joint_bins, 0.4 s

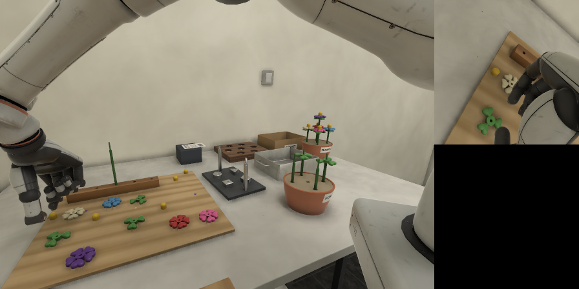R joints -11 55 63 -48 59 60, 819 76 80, -11 9 -99, 68 -72 -14, 25, tips 23 34 155, 23 99 156, 9 62 105, -14 57 93, -30 55 85. Torso joints 582. Base. Camera 290 298 365, 37 -89 -27, -92 -38 -1

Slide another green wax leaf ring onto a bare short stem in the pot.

119 136 128 94 142 181 47 128 128 128 128 128 128 128 128 128 128 128 128 128 128 128 128 128 128 128
